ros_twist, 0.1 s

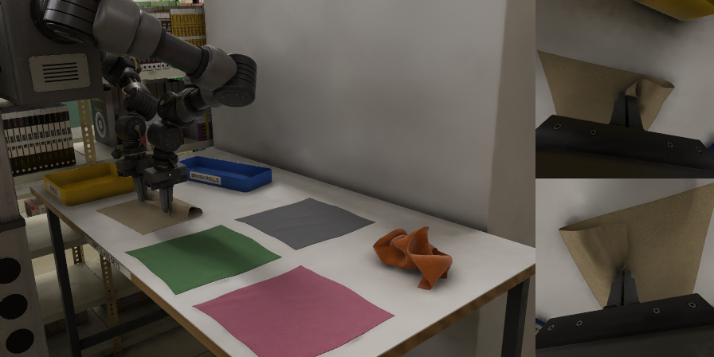R 320 -29 19, -1 14 -99, -100 -8 0, 2. L 309 106 18, 1 -14 -99, 100 8 0, 2. Base. Camera -282 -1322 514, 57 77 -29, 80 -60 -4

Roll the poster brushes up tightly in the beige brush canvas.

right_twist: {linear: {x: -0.019, y: -0.005, z: 0.000}, angular: {x: 0.00, y: 0.00, z: 0.00}}
right_gripper: {position: 0.016}
left_twist: {linear: {x: -0.012, y: 0.008, z: 0.000}, angular: {x: 0.00, y: 0.00, z: 0.00}}
left_gripper: {position: 0.016}
cmd_vel: {linear: {x: 0.000, y: 0.000}, angular: {z: 0.00}}
